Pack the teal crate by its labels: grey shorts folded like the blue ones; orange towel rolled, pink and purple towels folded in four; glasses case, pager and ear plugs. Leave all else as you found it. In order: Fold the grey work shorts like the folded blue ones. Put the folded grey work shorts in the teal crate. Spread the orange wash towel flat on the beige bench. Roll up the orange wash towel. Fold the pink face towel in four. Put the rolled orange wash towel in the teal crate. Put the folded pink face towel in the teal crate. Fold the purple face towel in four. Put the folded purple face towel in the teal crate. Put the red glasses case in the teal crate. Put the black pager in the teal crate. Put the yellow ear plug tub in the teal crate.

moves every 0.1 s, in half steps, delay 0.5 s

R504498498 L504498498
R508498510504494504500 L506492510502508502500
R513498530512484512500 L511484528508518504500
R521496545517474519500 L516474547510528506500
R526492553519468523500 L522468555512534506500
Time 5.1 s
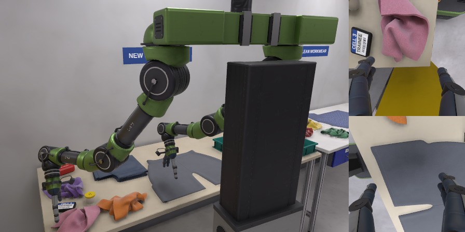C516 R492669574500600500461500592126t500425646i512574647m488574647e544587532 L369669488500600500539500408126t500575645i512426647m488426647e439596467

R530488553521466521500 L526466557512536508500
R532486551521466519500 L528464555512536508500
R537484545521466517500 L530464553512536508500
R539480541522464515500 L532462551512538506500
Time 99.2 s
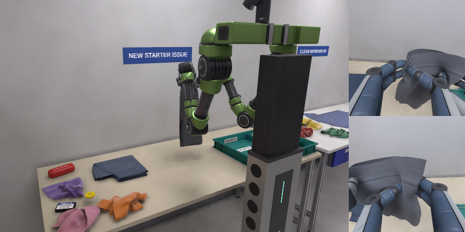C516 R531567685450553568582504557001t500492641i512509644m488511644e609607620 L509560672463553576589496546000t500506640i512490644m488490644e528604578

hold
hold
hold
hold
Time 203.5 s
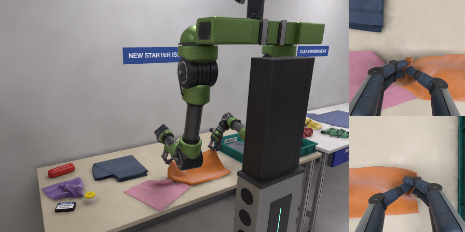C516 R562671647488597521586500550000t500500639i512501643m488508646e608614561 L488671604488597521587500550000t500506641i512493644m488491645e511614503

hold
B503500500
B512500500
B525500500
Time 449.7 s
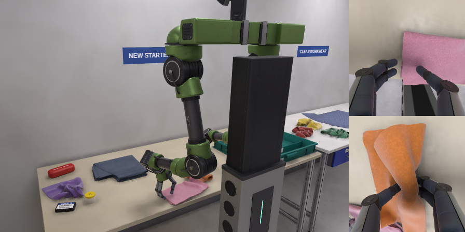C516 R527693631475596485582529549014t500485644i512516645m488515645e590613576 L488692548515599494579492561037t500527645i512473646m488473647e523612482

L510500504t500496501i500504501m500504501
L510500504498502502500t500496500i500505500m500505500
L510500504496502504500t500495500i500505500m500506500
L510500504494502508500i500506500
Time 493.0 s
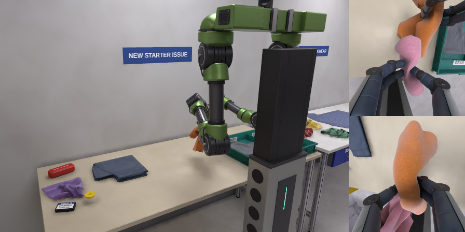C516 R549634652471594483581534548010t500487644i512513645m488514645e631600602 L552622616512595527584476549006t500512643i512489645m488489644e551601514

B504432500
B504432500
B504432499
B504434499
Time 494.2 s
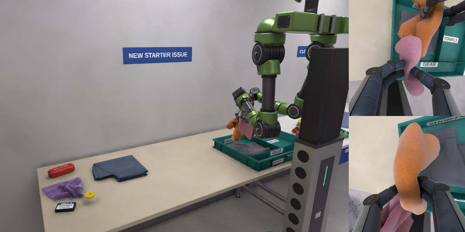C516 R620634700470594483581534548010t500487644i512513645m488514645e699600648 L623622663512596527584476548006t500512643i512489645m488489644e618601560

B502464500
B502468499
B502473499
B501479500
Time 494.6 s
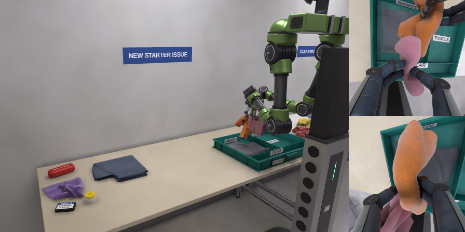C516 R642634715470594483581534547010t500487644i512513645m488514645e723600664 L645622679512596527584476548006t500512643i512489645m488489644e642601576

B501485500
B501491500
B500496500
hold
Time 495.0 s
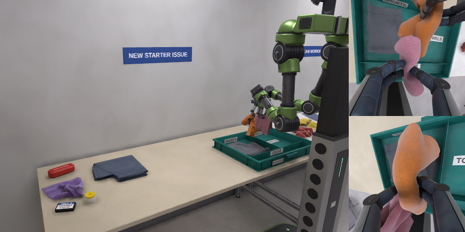C516 R654634723470594483581534547010t500487644i512513645m488514645e733600670 L657622686512596527584476548006t500512643i512489645m488489644e652601583

B500499500
B500498500
B500497500
B500496500
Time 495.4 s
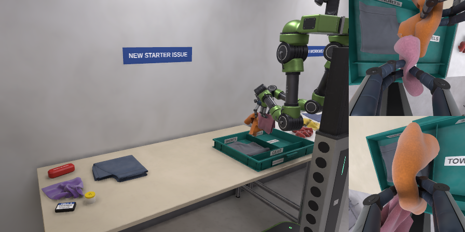C516 R660634727470594483581535547010t500487644i512513645m488514645e738600674 L663622691512596527584476548006t500512643i512489645m488489644e658601587

B501495500
B501494500
B500493500
B500493500
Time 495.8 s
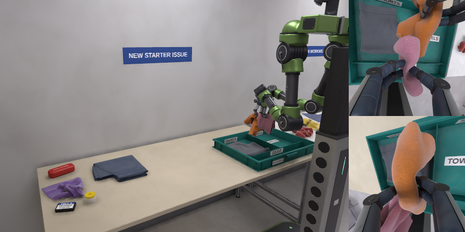C516 R660634727470594483581534547010t500487644i512513645m488514645e739600675 L663622690512595527584476548006t500512643i512489645m488489644e659601587

B501493500
B501492500
B500491500
B500490500
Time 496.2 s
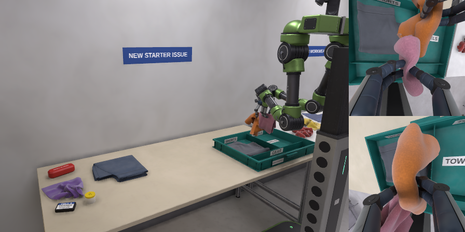C516 R662634729470594483581534547010t500487644i512513645m488514645e742600676 L665622692512595527584476548006t500512643i512489645m488489644e661601589

B501490500
B501490500
B501490500
B501490500
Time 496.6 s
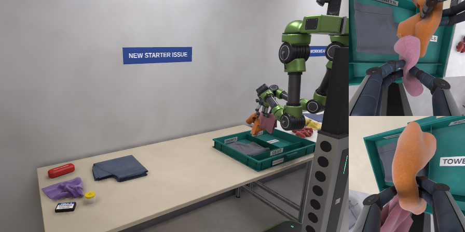C516 R665634730470594483581534547010t500487644i512513645m488514645e744600678 L668622694512595527584476548006t500512643i512489645m488489644e664601590

B500489500
B500489500
B501490500
B501490500
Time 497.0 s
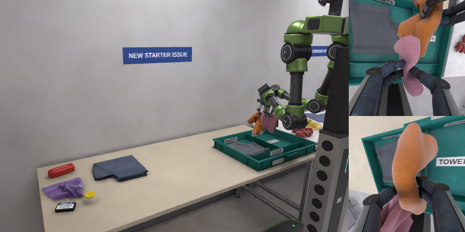C516 R669634733470594483581534547010t500487644i512513645m488514645e748600681 L672622696512595527584476548006t500512643i512489645m488489644e668601593

B501490500
B501490500
B500490500
B500491500
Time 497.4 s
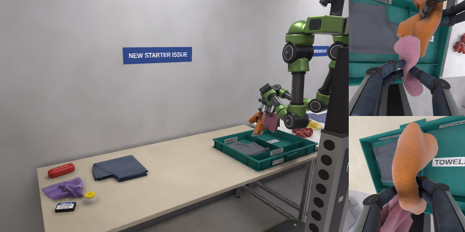C516 R672634736470594483581534547010t500487644i512513645m488514645e752600683 L676622699512595527584476548006t500512643i512489645m488489644e671601596

B501492500
B501492500
B500493500
B500494500
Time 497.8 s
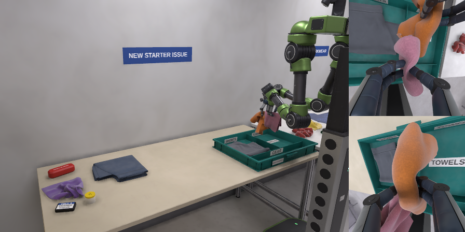C516 R676634738470594483581534547010t500487644i512513645m488514645e755600685 L679622701512595527584476548006t500512643i512489645m488489644e674601598

B500495499
B500495500
B500496500
B501497500
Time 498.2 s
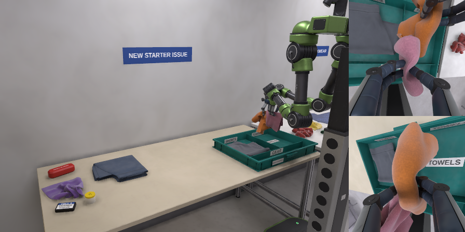C516 R679634740470594483581534547010t500487644i512513645m488514645e758600687 L682622703512595527584476548006t500512643i512489645m488489644e677601600

B501498500
hold
hold
hold
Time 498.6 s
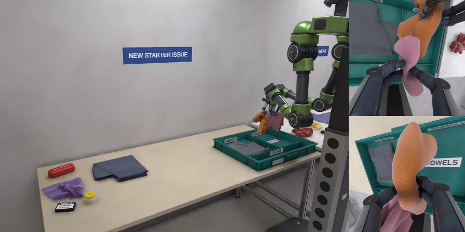C516 R681634741470594483581534547010t500487644i512513645m488514645e761600689 L684622705512595527584476548006t500512643i512489645m488489644e680601601

hold
hold
hold
hold
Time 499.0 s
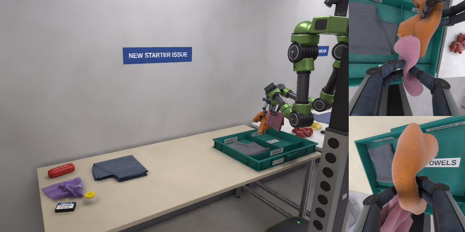C516 R682634742470594483581534547010t500487644i512513645m488514645e761600689 L685622705512596527584476548006t500512643i512489645m488489644e680601602

hold
hold
hold
hold
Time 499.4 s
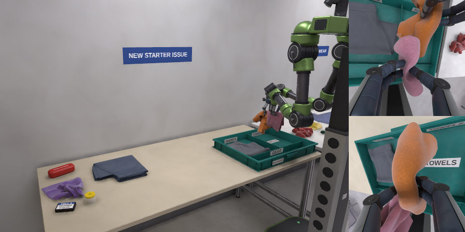C516 R682634742470594483581534547010t500487644i512513645m488514645e761600689 L685622705512595527584476548006t500512643i512489645m488489644e680601602

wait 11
R518504509 L518504509
R533510517 L533510521
R547514526 L545514529
R553514530 L549514534
R555514532 L551514534
R553514530 L551514534
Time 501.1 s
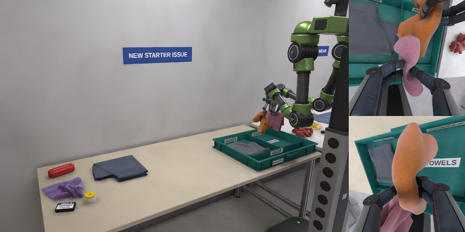C516 R682634742470594483581534547010t500487644i512513645m488514645e761600689 L685622705512595527584476548006t500512643i512489645m488489644e680601602

R553516530 L551514532
R553516530 L551516532
R553516530 L551516532
R553514530 L551516534
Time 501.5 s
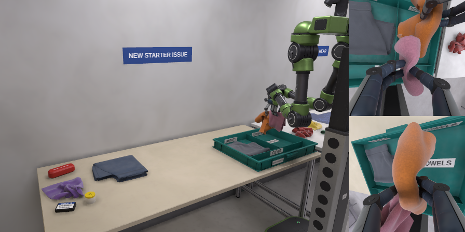C516 R688636745470594483581534547010t500487644i512513645m488514645e762600690 L691624709512596527584476548006t500512643i512489645m488489644e678602604

R553516530 L551514534
R551516528 L549516532
R537526521500502498500 L537524523
R522536511 L522536513
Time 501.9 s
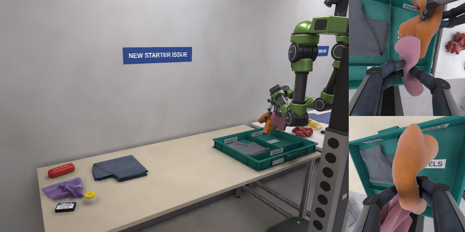C516 R696639751470594483581535547010t500487644i512513645m488514645e764600691 L699626715512596527584476548006t500512643i512489645m488489644e677602609

R510544504 L510544506
R506546500502500498500 L504546502
R504548500 L504548502
R504548500502500496500 L504548502502502500500
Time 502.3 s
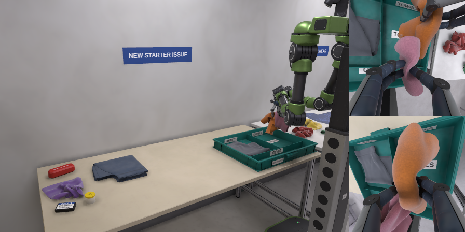C516 R705641756470594483581535547010t500487644i512513645m488514645e765600693 L707629721512596527584476548006t500512643i512489645m488489644e677602614

R504548500 L504550502
R504548502 L504548502
R504548502502500498500 L504548502
R506546500502500496500 L504546502
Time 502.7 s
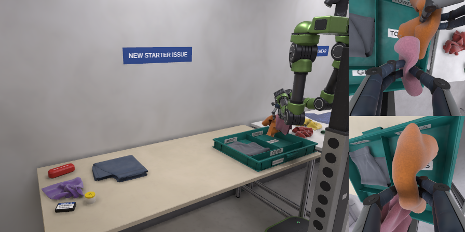C516 R708649758471594483582534547010t500487644i512513645m488514645e766600693 L710636723512596527584476548006t500512643i512489645m488489644e677602615

R508538502506500492500 L506538502500500500500
R512528502508500488500 L508526504
R514520504511500484500 L512518504500500502500
R514514504511500482500 L512514506
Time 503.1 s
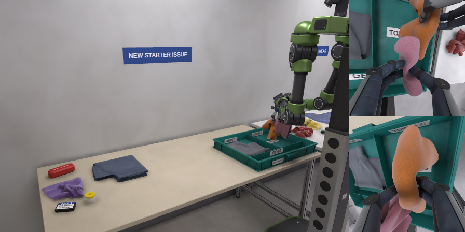C516 R708657758472595484582532547010t500487644i512513645m488514645e765599694 L710645724512595527585476547006t500512643i512489645m488489644e677602615

R514512506511500480500m500491497 L514512506500500502500
R516514507513500480500 L514510506
R516514507513500480500 L512512506498500502500
R516514507513500480500m500491497 L512512506
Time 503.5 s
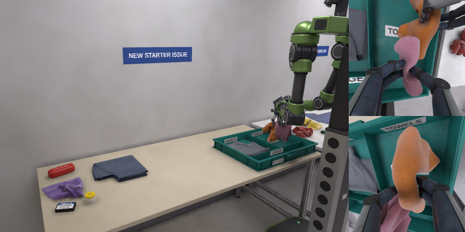C516 R710663759477596486583527548010t500487644i512514645m488514645e765599694 L711651725512596527585476548006t500512643i512489645m488489644e677602616

R514512506513500480500 L512512506
R514512506511500480500 L512510506500500502500
R510508504508500486500 L510506504
R506504502
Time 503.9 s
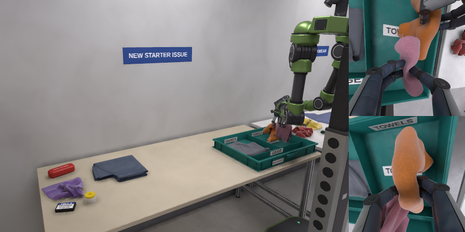C516 R713666761487599492586515549009t500488643i512514645m488514645e765600693 L714653726511596527585477548006t500512643i512489645m488489644e677602618

hold
hold
hold
hold
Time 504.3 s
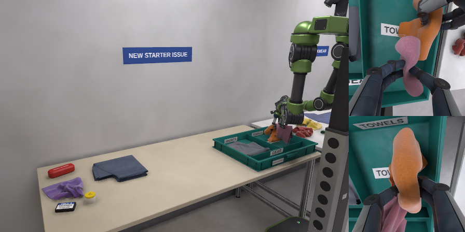C516 R715669762498600499587503550009t500488643i512514646m488515645e764600693 L715655728510596526585478548006t500512643i512489645m488489644e678602620

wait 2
R502504498 L500504496
R502512498 L500508496
R502518498 L500512496
R502518500 L500512496
R502520500 L500514496
R502520500 L500514496
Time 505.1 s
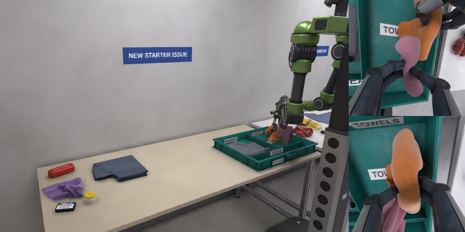C516 R716669763500600500586500550009t500488643i512514646m488515645e764600692 L716655728509596526585479548006t500512643i512489645m488489644e678602620

R502520498 L500514496
R502520498 L502512496
R502518498 L502512498
R502518498 L500512498
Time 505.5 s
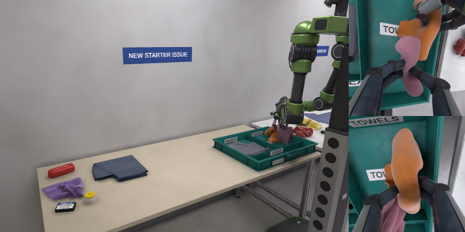C516 R716672763500600500587500550009t500488643i512514646m488515645e764600693 L716657728509596526585479548006t500512643i512489645m488489644e678602620

R502512498 L500510498
hold
hold
hold
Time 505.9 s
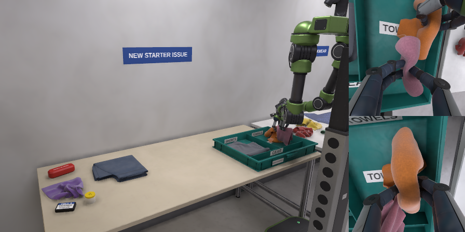C516 R716676763500600500587500550009t500488643i512514646m488515645e764599694 L716660727509596526585479548006t500512643i512489645m488489644e678602620

hold
hold
R498476498502500500500 L500476498502500502500
R496452498506500502500 L500456498504500502500
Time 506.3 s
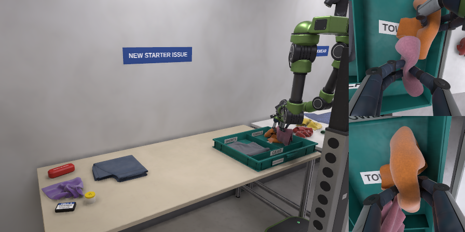C516 R717678763500600500586500550009t500488643i512514646m488515645e763599694 L716662728509596526585479548006t500512643i512489645m488489644e678602620

R494434498508500504500 L500438498506500504500
R494426496508500504500 L498434498506500504500
R494424496508500504500 L498432498508500504500
R494424496508500504500 L498432500
R492424498508500504500 L498432500508500504500
R490426496508500504500 L496434500
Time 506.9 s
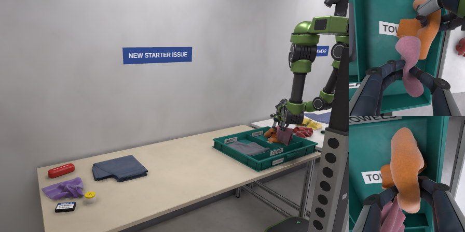C516 R716674763499600502587500550009t500488643i512514646m488515645e764600692 L716658728509596527585479548006t500512643i512489645m488489644e677602619

R476436487506500508500 L480442489508500504500
R459448479504500512500 L463452479508500504500
R445456470502500514500 L449460470508500504500
R439460466502498514500 L443464468508500504500
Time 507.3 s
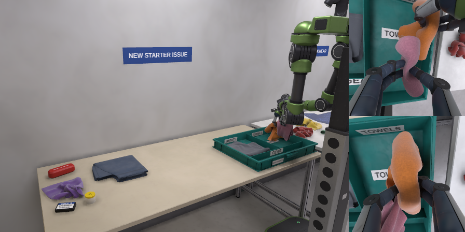C516 R715661763496600506587500550009t500488643i512514646m488515645e766601688 L716647728507595531586479547006t500512643i512489645m488489644e677602618

R437462466502498514500 L439466466506500504500
R437462468501498516500 L441466466506500504500
R439462468501498516500 L441466466506500504500
R439464468501498516500 L441468468506500504500
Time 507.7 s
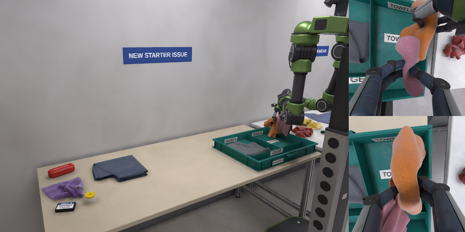C516 R712653762493599509586502550009t500488643i512514646m488515645e766601686 L713639727505594534586479547006t500512643i512489645m488489644e677602616

R439474468502498512500 L441476466
R439486466 L441488466
R439496466i500490496 L441496466502500502500
R441500466 L441502466
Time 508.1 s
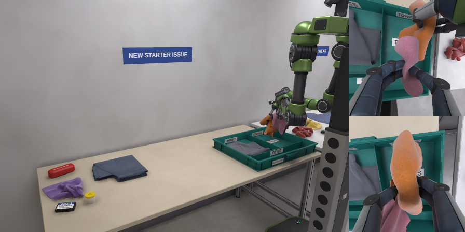C516 R702646757485598510586508551009t500488643i512514646m488514645e766601685 L703633722503593537586479546006t500512643i512489645m488489644e676602609

R441500468 L443502466
R443500468 L443502466
R443500468 L443502466
R443502466 L443502466
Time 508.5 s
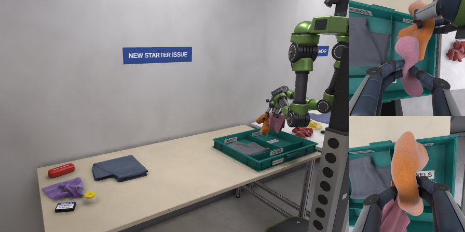C516 R691642752478597511585513552009t500488643i512514646m488514645e765601683 L694629717502592540587479545006t500512643i512489645m488489644e677601603

R441502466 L443502466
R441500466 L443502466
R441500468 L443502466
R445500468 L447502466
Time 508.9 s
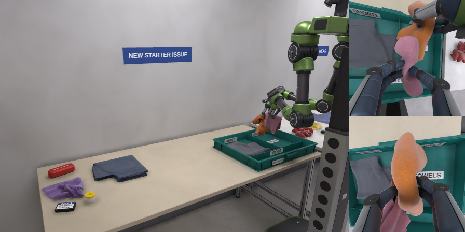C516 R682642747478597511584513552009t500488643i512514646m488514645e763601684 L684630712501592540587479545006t500512643i512489645m488489644e679600598

R461500477 L461500475
hold
hold
hold
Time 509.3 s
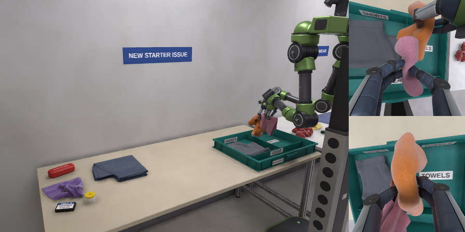C516 R671643741478597511584513552009t500488643i512514646m488514645e759601685 L673630706501592540587479545006t500512643i512489645m488489644e685600595

hold
hold
hold
hold
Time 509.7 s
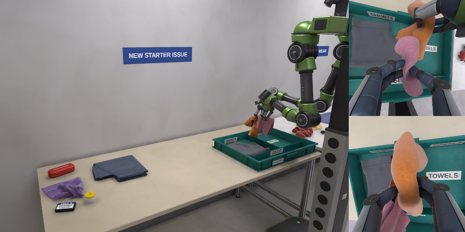C516 R664643738478597511584514552009t500488643i512514646m488514645e757600685 L667630702501592540587479545006t500512643i512489645m488489644e687599595

L502498500
hold
hold
hold
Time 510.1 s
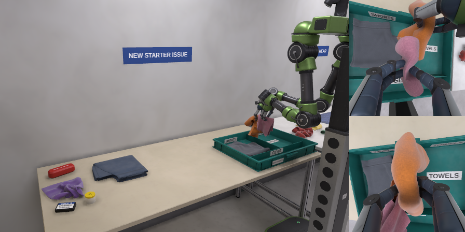C516 R664643738478597511584514552009t500488643i512514646m488514645e757600685 L667630703501592540587479545006t500512643i512489645m488489644e687599595

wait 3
R506508500 L506510500
R512520504 L510520502
R516530507 L514528504
R518532509 L516530507
